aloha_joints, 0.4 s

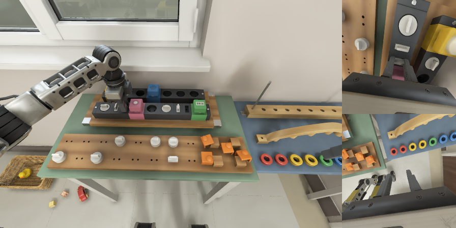R joints 82 110 -87 138 -97 76 -151, 268 -392 207, 17 0 -98, 0 -100 0, 40. L joints 54 32 -57 81 58 -96 128, 506 199 94, 0 0 -100, 100 0 0, 25. Torso joints 452. Base. Head 2 52. Camera 116 2 539, 62 2 -78, 3 -100 0
[0.949, 0.553, -0.989, 1.409, 1.019, -1.679, 2.239, 0.22, 1.438, 1.916, -1.525, 2.404, -1.687, 1.333, -2.637, 0.36, 0.452, 0.000, 0.000, 0.000, 0.027, 0.900]

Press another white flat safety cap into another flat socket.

[0.952, 0.553, -0.987, 1.411, 1.022, -1.684, 2.240, 0.32, 1.437, 1.916, -1.528, 2.404, -1.690, 1.330, -2.637, 0.36, 0.453, 0.000, 0.000, 0.000, 0.028, 0.900]
